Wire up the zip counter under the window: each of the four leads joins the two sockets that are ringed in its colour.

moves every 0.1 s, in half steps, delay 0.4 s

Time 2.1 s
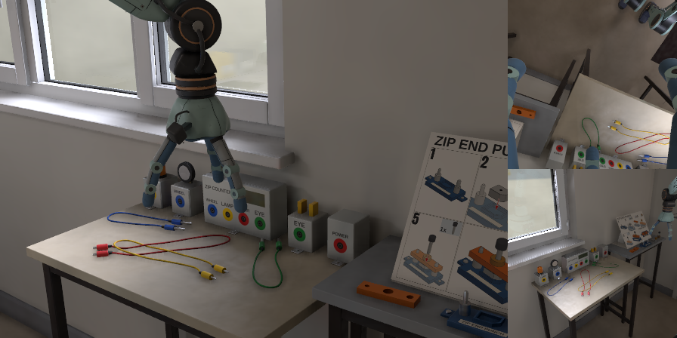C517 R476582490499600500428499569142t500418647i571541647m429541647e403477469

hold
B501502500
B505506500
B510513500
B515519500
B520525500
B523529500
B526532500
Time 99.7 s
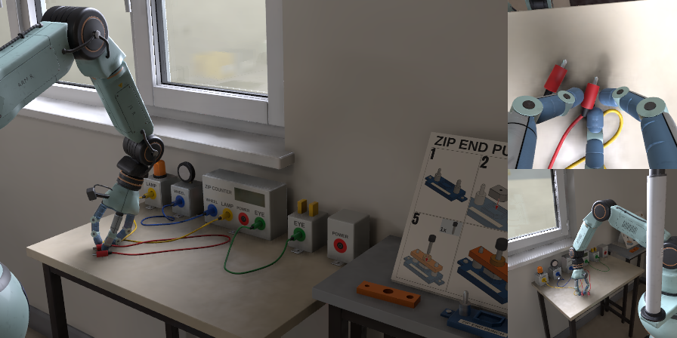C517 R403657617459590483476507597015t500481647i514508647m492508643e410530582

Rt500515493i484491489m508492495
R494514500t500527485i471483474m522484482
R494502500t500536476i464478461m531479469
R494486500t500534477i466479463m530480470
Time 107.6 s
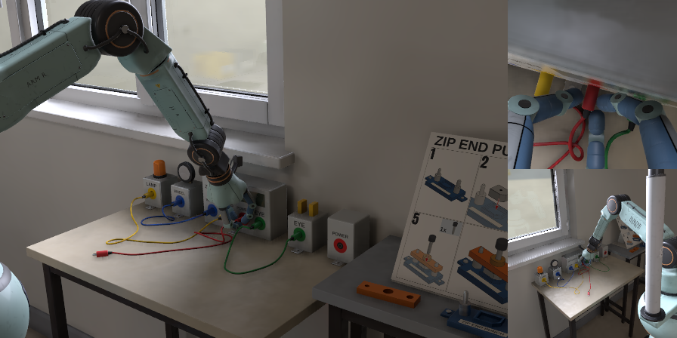C517 R482649629522588542563520425016t500480645i509510645m490512643e430526564

R424484468484436495500
R406488467484418495500i501500500
R398492468484410497500m499500500
R396496470486406497500
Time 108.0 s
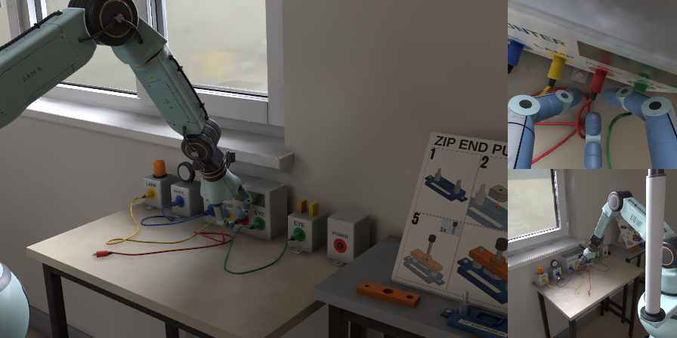C517 R478645625520589542569518430025t500479646i517511646m483511646e428520562

R395500472490404499500t500499500
R397502474494404502500
R399504478496404502500
R401508480500404504500
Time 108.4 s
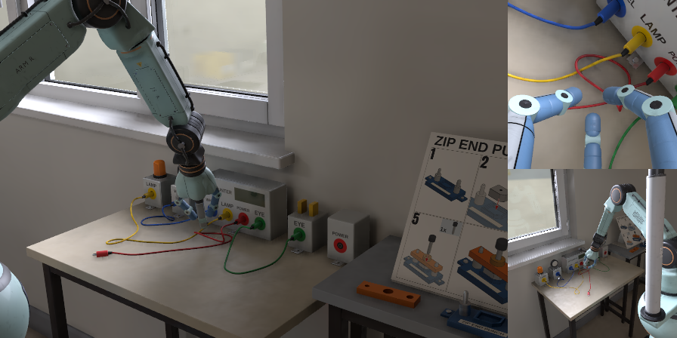C517 R458642617501593538597509476027t500479646i519511646m482511646e424512559

R405510481502404506500
R411514481504406508500
R415516485503408510500
R427518488503416512500
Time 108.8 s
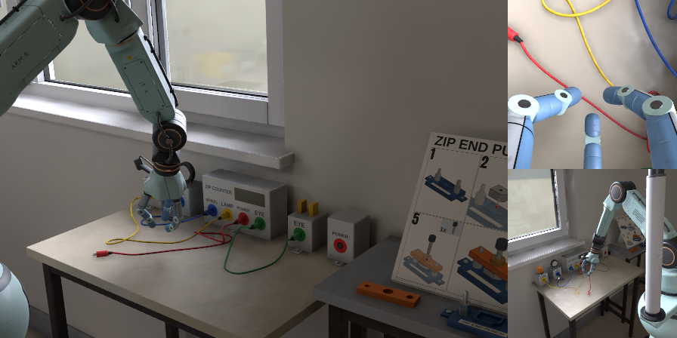C517 R436643611479594526589507544028t500478646i519511646m481511646e419509561

R440518491505428512500
R460520494503450510500
R474520497502468506500
hold
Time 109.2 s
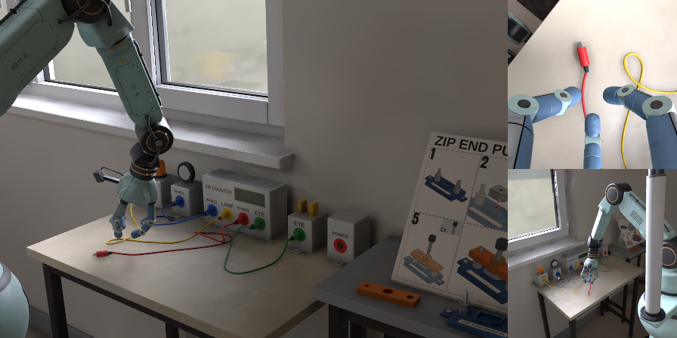C517 R416645606463592507539509592028t500478646i519511646m481511646e415512566

R496504500500496502500
hold
hold
R499508510502490498500
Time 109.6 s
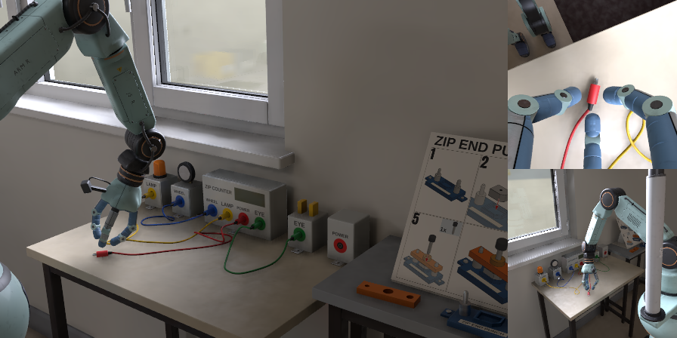C517 R406649604456590493498507600028t500478646i519511646m481511646e413517572

R497516518502480498500
R495522516500486500500
R498524506
R500522500
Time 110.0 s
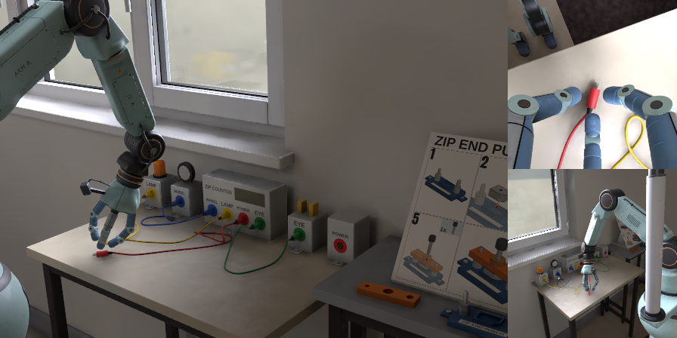C517 R405650604455589492496507600028t500478646i519511646m481511646e413518572

R500522500
R500522500
R498526498t500504500i496498500m500499502
R496522496
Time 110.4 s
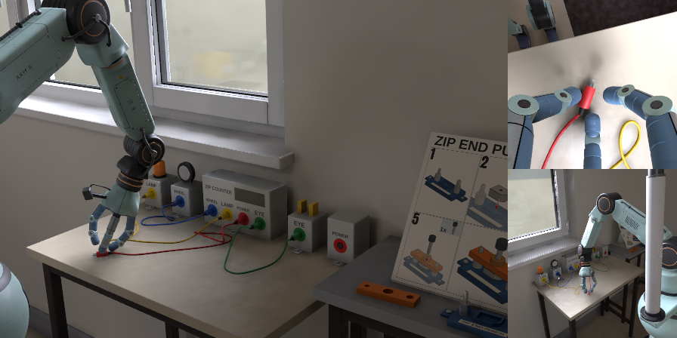C517 R405654607457589488487507599028t500478646i519511646m481511646e413522576

R496518498i496498500m495501505
Rt500503501i496497500m495500505
R496516500t500503501i496497500m491502505
Rt500498501i496497500m491502504
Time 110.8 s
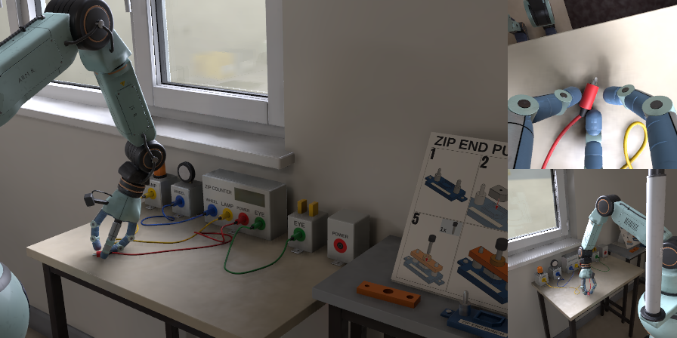C517 R405657607457590489487506599021t500478646i518511647m491508641e414525577

R496518502t500498500i495498500
Ri495498500
R496516500i495498500
R496514500t500498501i495497500
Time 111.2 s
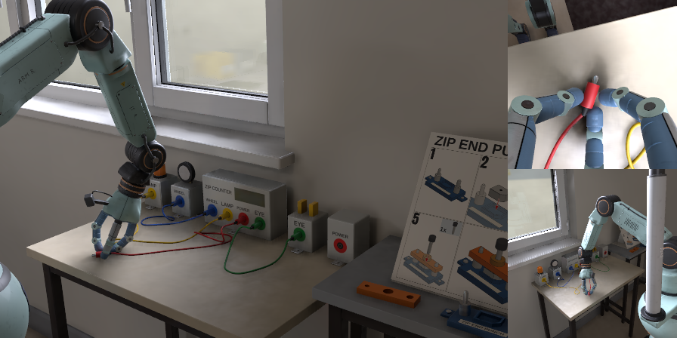C517 R405657606457590488487507599014t500481646i514508647m493507643e413525577

R496510500t500504499i492495495m498498501
R496498500t500517492i477486482m513490491
R496484500t500529483i466480465m526483477
R498470500t500529482m529483474
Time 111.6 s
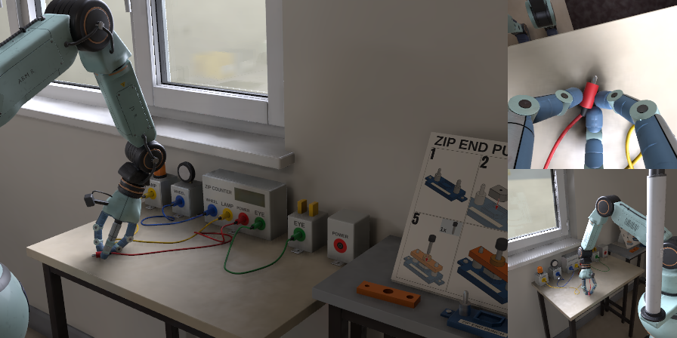C517 R405657607457589488487507599011t500480646i509506647m493507642e413525577

R500466498t500524487i475483477m523487482
R500480500t500522488i476484479m520487485
R500494500
Ri476483479
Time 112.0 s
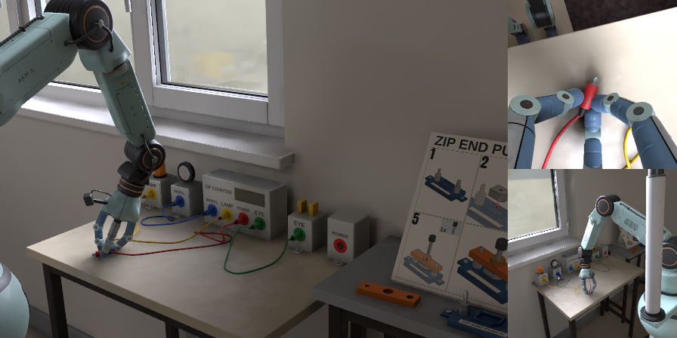C517 R405656607457589488487507599005t500481645i504504645m493505642e413524576

hold
R502498498
R514486495500510498500
R533472490498524496500
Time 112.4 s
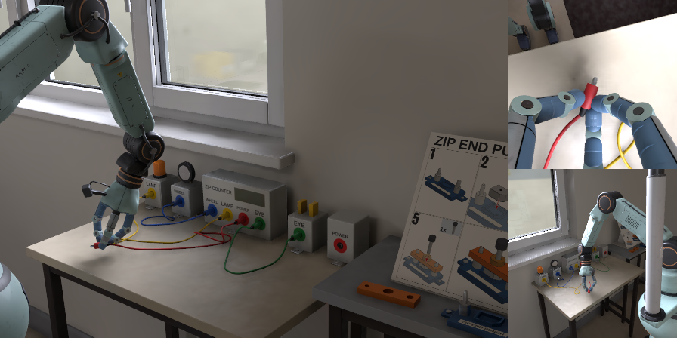C517 R405652607457589489487507599005t500482645i504504645m494505642e412520575

R557470479496544494500
R580474470494558492500i477483479m520487483
R598482466492568492500
R608486464490574491500t500525485i474481475m524485479
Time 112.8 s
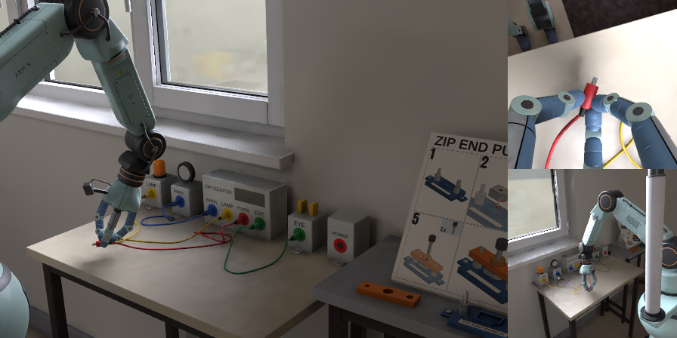C517 R407649606457590491493507600005t500482645i504504645m494505642e413519574

R612490464492574492500t500528482i471479470m527483475
R612492464494570492500t500531480i468478466m529482471
R612496462494570492500
R612496464496568492500m528482472
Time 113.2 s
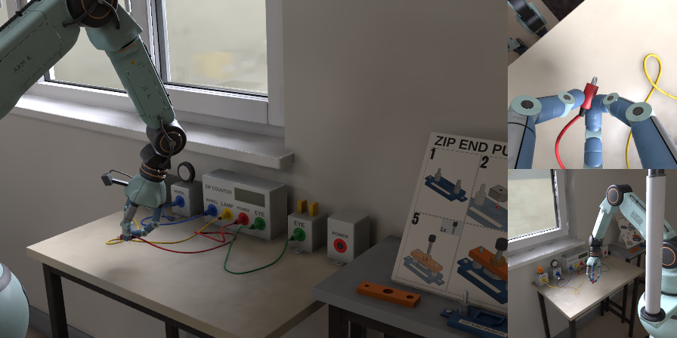C517 R425645600461592505537511592005t500482645i504504645m494505642e419513564

R612498466498566492500i469478466
R612500466500564494500
R612502466502562494500
R614502466502562492500
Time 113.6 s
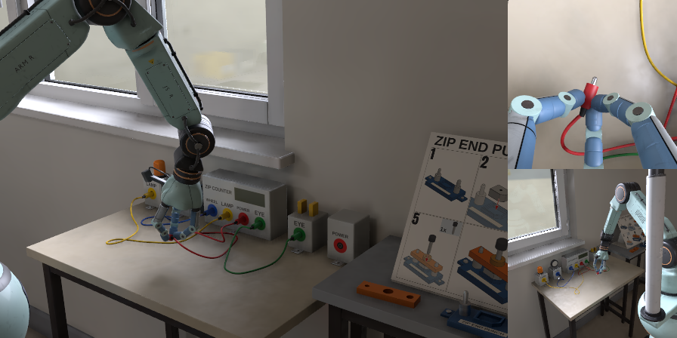C517 R450643593473595519580511559004t500482645i504504645m495505642e428512554

R614504468502560492500
R614506470504560492500
R612506472508558492500
R614508474510556493500
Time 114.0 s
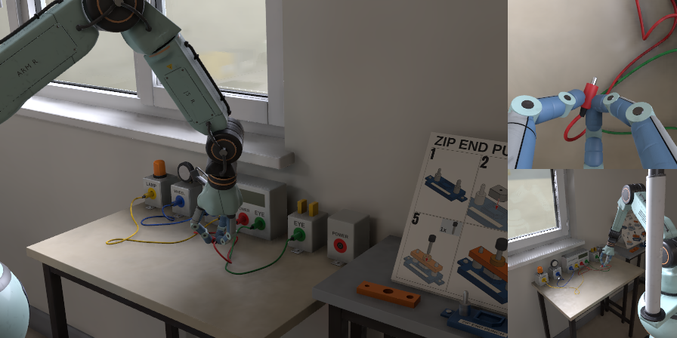C517 R476643587489595529599507515004t500483645i504504645m495505642e435514545

R613510478510556493500
R611512482512554493500
R601512488512548493500t500530479i469477467
R588514495512542493500
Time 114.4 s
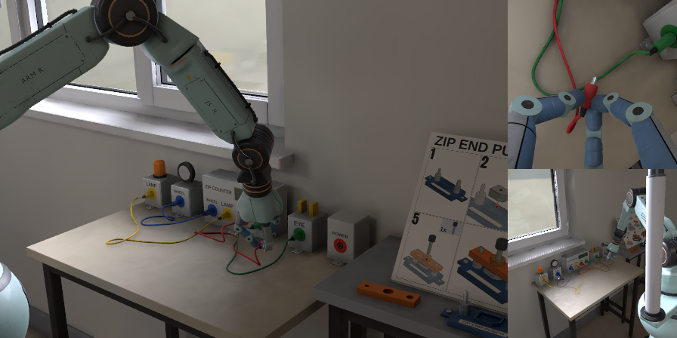C517 R501644581506594534596504472004t500483645i504504645m495505641e442519540

R566514506510528493500
R543512512506514494500
R521506511t500528482i472478471m526483475
Rt500523486i478481479m521486482
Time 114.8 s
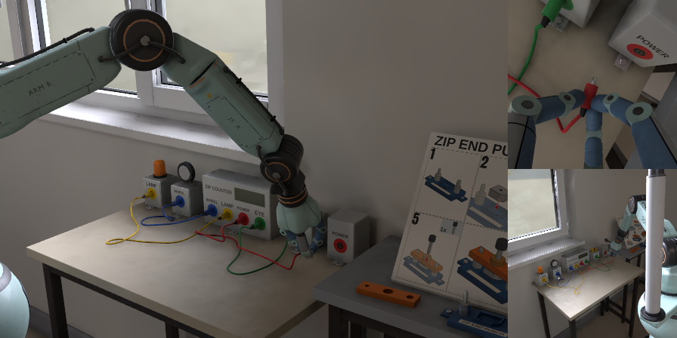C517 R525647577523590536578504438004t500483644i504504645m495505641e449529536

R500500502t500521488i480482481m519487484
R500500500502500498500
hold
R500500500
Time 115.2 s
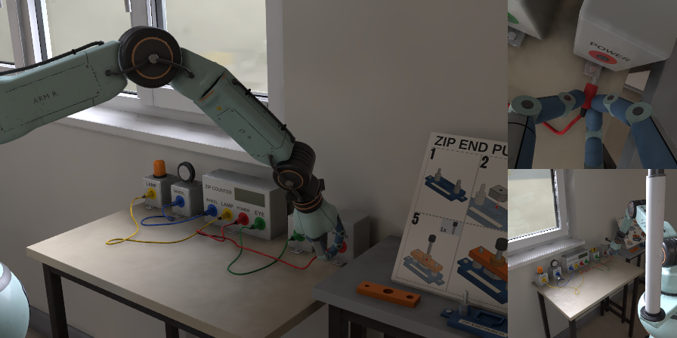C517 R533649579529588537572505430004t500483644i504504645m495505642e452536536

R500502502
R505504510502504502500
R513504519504508502500
R513502519504508500500t500522487i480482482m520486483
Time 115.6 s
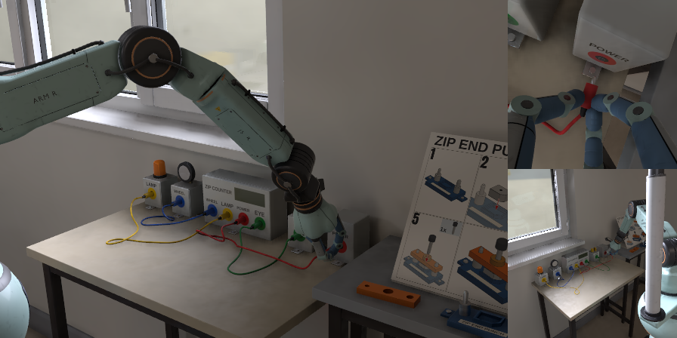C517 R533649579530588537572505430005t500482645i505504645m495505642e452536536

R511500515
R511500511
R511500511
R511502513
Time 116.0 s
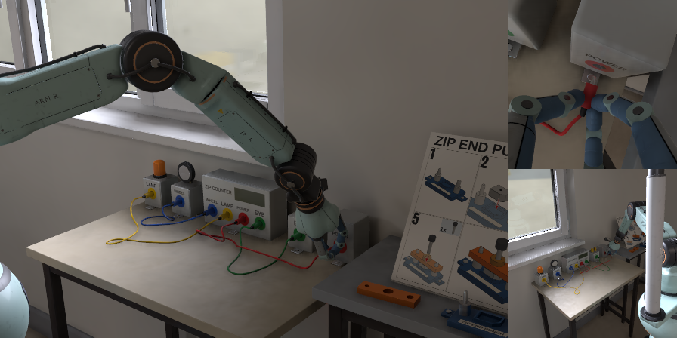C517 R535649581530587538569507428005t500482645i505504645m495505642e452538537

R513500517t500524486i479481480m522485481
R513500519t500527483i475479476m525483476
R515502521t500529481i472478472m528482472
R511502515t500530479i471477469m529481469
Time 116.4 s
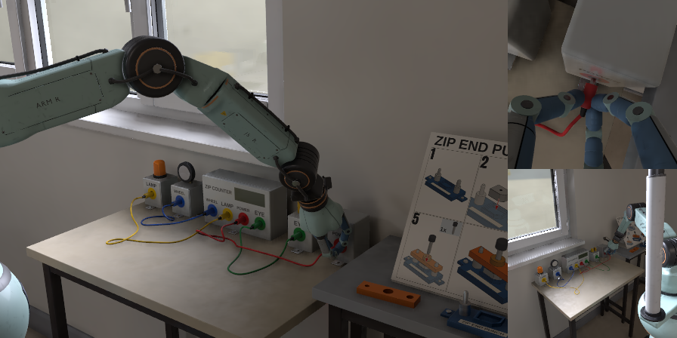C517 R537649584531587538568507427005t500482645i505504646m495505642e453541538

Rt500529481i466479462m528481473
hold
hold
R506502508t500516492i480487484m516489488
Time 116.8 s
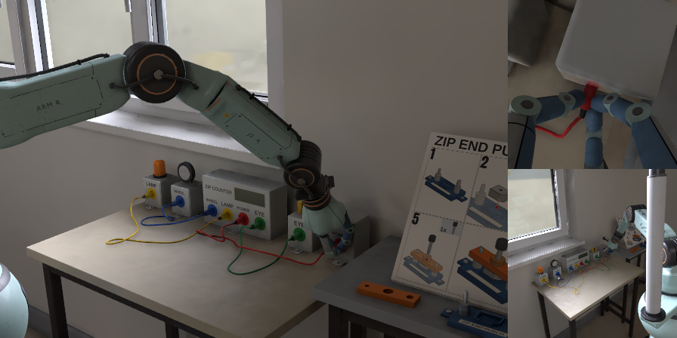C517 R538649585531587538568507427004t500483644i504504645m495506641e453543538

R504502506t500499500i500499500m501500500
R502502504t500498500i502501500m499501500
R500502502t500496500i503501500m498501500
R498504500
hold
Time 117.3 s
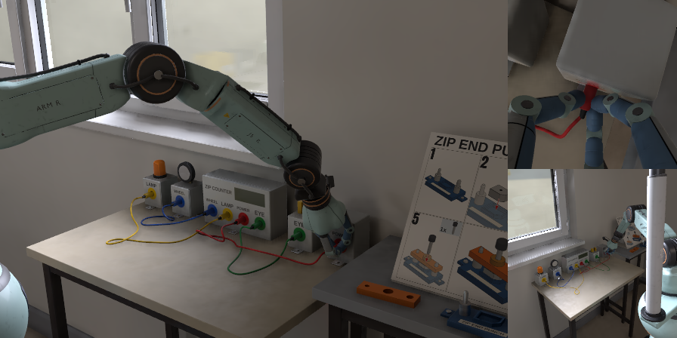C517 R538649585531587538569507428004t500483644i504504645m495506641e453543538

R496500498t500501500m498500501
R494498496t500504499m498500500
R492492494t500505499i500500499
R491484489t500504500
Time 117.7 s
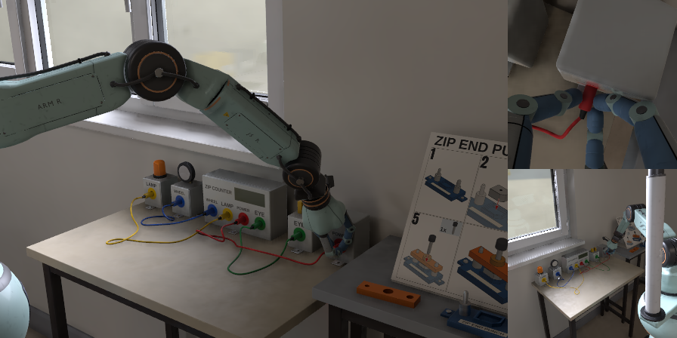C517 R538649585531587538568507427011t500479644i507506646m493508642e453543538

R483474479500500502500m501500500
R478462471498500504500t500498502i510505501m495501503
R470444462498500504500t500496502i511505502m493502504
R462428456t500496502m492502504
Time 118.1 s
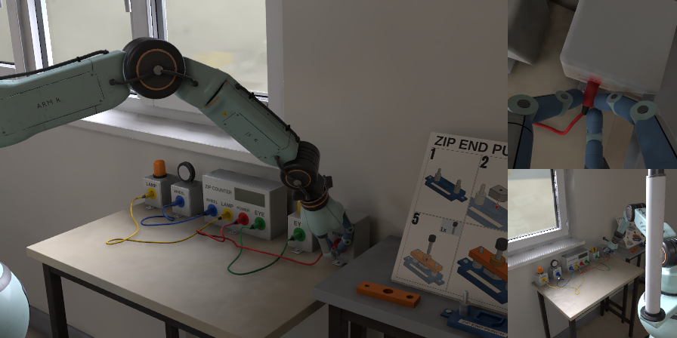C517 R537649584531587538568507427011t500481644i507506646m491508642e453541538

R459414450500498502500t500497501i506502501m494502502
R457404447t500498501
R459410452500498500500
R462422456500500498500
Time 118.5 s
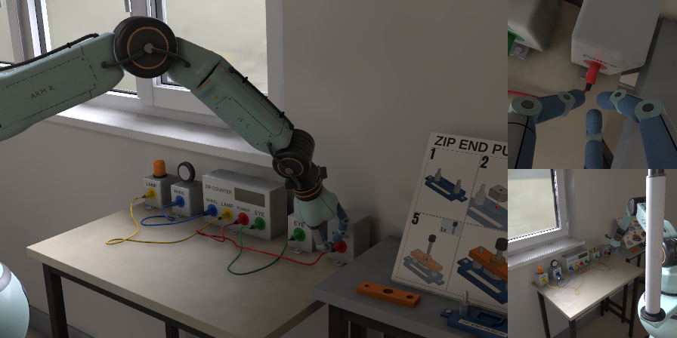C517 R532641578530588537568508427017t500482645i513509646m488509644e450530535

R470442466m499500501
R479462477
R491480487500500500500
hold
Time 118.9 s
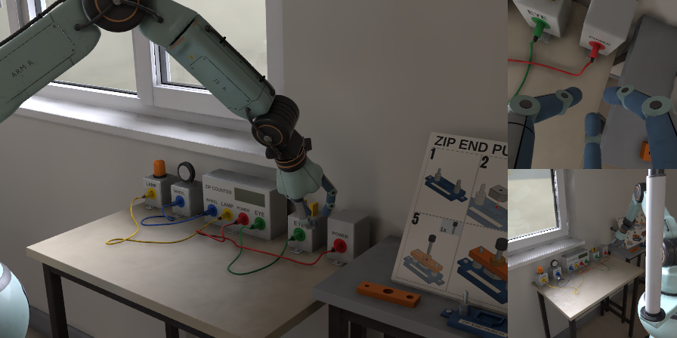C517 R523621568530588538569508428027t500479647i519511647m482511646e440510529

R500500500
hold
hold
hold
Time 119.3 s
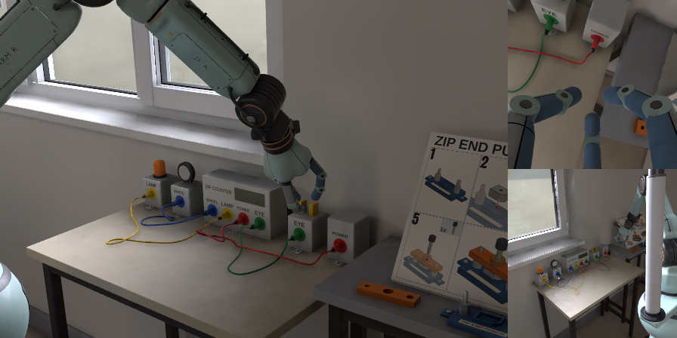C517 R519612562531587538569507428028t500478647i519511647m481511647e434502525

hold
hold
hold
hold
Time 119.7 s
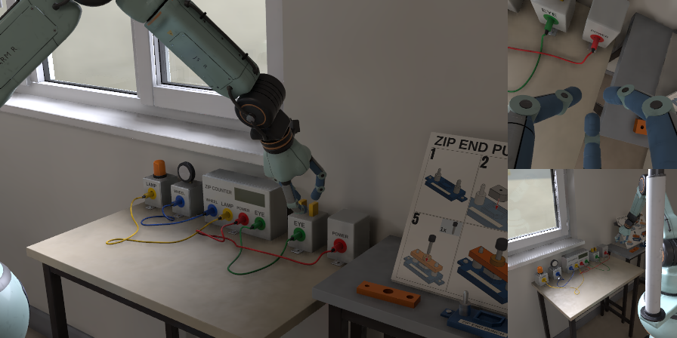C517 R519612562531587538569507428028t500478647i519511647m481511647e434502525

hold
hold
hold
